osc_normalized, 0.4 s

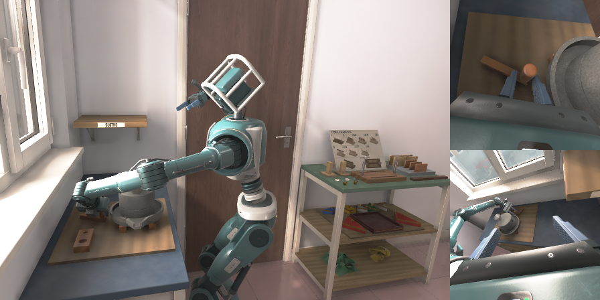R 314 -213 446, 65 61 -46, 61 -77 -16, 110. L 557 228 52, 7 -69 -72, -99 -10 0, 32. Base. Camera -10 1323 624, 7 -97 -24, -100 -8 4

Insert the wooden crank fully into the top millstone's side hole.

[0.000, 0.000, 0.000, 0.000, 0.000, 0.000, -1.00, 0.003, -0.040, -0.025, 0.000, 0.000, 0.000, 0.42, 0.000, 0.000, 0.000]
